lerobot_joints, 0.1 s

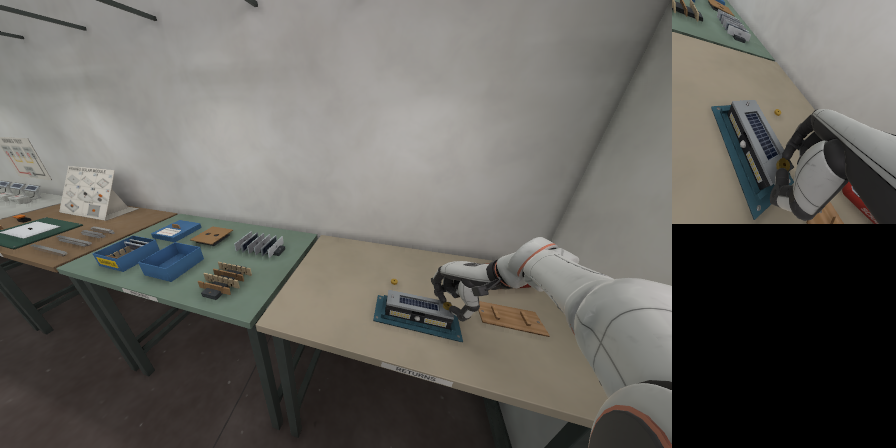R joints 24 -4 114 24 59 -86, 555 -79 63, 3 3 -100, 90 44 4, 8, tips 24 45 154, 25 85 156, 9 63 90, -14 59 81, -31 59 73. Torso joints 279. Base. Camera 31 170 576, 88 14 -45, 15 -99 0
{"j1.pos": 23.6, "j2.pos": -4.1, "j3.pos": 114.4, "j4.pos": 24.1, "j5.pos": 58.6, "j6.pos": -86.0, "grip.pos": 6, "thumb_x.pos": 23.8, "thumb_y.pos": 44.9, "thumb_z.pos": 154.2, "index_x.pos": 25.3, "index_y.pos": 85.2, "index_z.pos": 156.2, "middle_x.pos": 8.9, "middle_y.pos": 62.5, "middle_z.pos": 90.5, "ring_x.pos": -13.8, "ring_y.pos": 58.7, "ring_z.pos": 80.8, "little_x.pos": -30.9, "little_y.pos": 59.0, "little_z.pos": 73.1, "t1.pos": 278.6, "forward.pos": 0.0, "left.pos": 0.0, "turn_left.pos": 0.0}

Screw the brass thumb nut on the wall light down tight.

{"j1.pos": 20.4, "j2.pos": -8.9, "j3.pos": 119.3, "j4.pos": 21.0, "j5.pos": 47.0, "j6.pos": -66.2, "grip.pos": 0, "thumb_x.pos": 25.3, "thumb_y.pos": 50.1, "thumb_z.pos": 153.1, "index_x.pos": 26.0, "index_y.pos": 80.8, "index_z.pos": 154.0, "middle_x.pos": 8.9, "middle_y.pos": 63.2, "middle_z.pos": 90.0, "ring_x.pos": -14.9, "ring_y.pos": 60.6, "ring_z.pos": 80.0, "little_x.pos": -30.6, "little_y.pos": 59.3, "little_z.pos": 72.5, "t1.pos": 278.6, "forward.pos": 0.0, "left.pos": 0.0, "turn_left.pos": 0.0}
